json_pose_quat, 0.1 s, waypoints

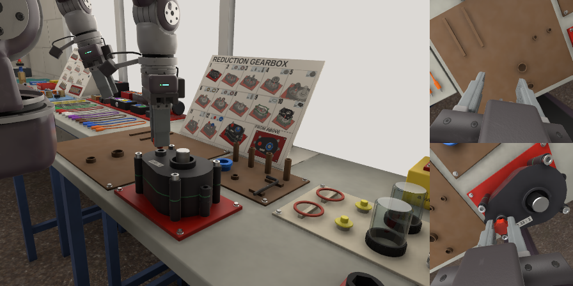R 325 -128 999, 0 0 -100, -37 -93 0, 23. L 374 192 1047, 25 -17 -95, -59 -80 -1, 57. Base. Camera 13 -607 1168, 66 69 -30, 73 -69 3
{"right": {"position": [0.325, -0.128, 0.999], "rotation": [0.000, -0.982, 0.188, 0.000], "gripper": 0.023}, "left": {"position": [0.374, 0.192, 1.047], "rotation": [0.044, 0.939, -0.309, 0.145], "gripper": 0.057}, "base": [0.000, 0.000, 0.000]}

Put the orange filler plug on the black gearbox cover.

{"right": {"position": [0.325, -0.129, 0.997], "rotation": [0.000, -0.999, 0.032, 0.001], "gripper": 0.000}, "left": {"rotation": [0.048, 0.939, -0.308, 0.143], "gripper": 0.058}}
